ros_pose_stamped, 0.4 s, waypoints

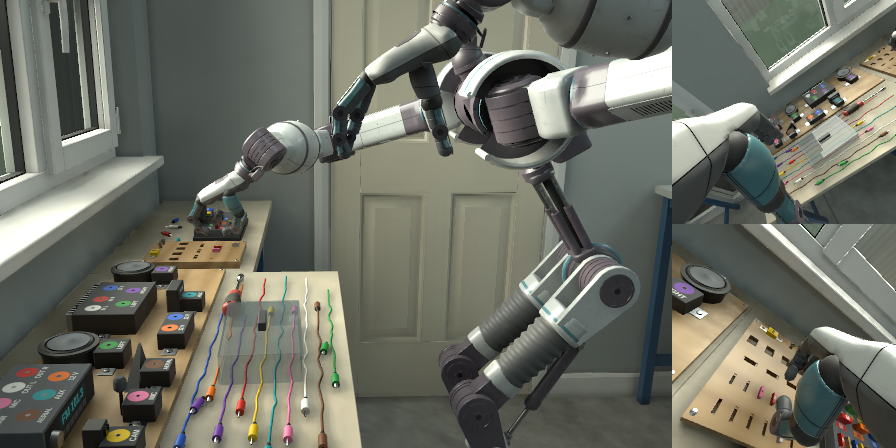R 748 -63 55, 5 -9 -100, 100 -3 5, 14, tips 25 34 133, 26 82 135, 9 54 93. L 362 583 369, 0 0 -100, -100 0 0, 119, tips 22 14 152, 30 -130 154, 6 -130 154. Base. Camera 444 1503 487, 0 -97 -25, -100 0 0
right_pose: {position: {x: 0.7483, y: -0.0632, z: 0.0555}, orientation: {x: 0.718, y: 0.695, z: -0.013, w: 0.047}}
right_gripper: {position: 0.0141}
right_thumb: {thumb_x: 0.0246, thumb_y: 0.0337, thumb_z: 0.1328}
right_index: {index_x: 0.0256, index_y: 0.0824, index_z: 0.1354}
right_middle: {middle_x: 0.0088, middle_y: 0.0540, middle_z: 0.0931}
left_pose: {position: {x: 0.3623, y: 0.5831, z: 0.3685}, orientation: {x: 0.706, y: -0.709, z: 0.000, w: 0.002}}
left_gripper: {position: 0.1190}
left_thumb: {thumb_x: 0.0215, thumb_y: 0.0136, thumb_z: 0.1519}
left_index: {index_x: 0.0299, index_y: -0.1297, index_z: 0.1536}
left_middle: {middle_x: 0.0058, middle_y: -0.1302, middle_z: 0.1545}
base: {forward: 0.0000, left: 0.0000, turn_left: 0.000}

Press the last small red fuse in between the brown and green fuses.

right_pose: {position: {x: 0.7480, y: -0.0640, z: 0.0535}, orientation: {x: 0.717, y: 0.696, z: -0.014, w: 0.048}}
right_gripper: {position: 0.0143}
right_thumb: {thumb_x: 0.0245, thumb_y: 0.0339, thumb_z: 0.1328}
right_index: {index_x: 0.0259, index_y: 0.0822, index_z: 0.1354}
right_middle: {middle_x: 0.0089, middle_y: 0.0541, middle_z: 0.0924}
left_pose: {position: {x: 0.3619, y: 0.5819, z: 0.3693}, orientation: {x: 0.706, y: -0.709, z: 0.001, w: 0.002}}
base: {forward: -0.0001, left: -0.0003, turn_left: 0.000}
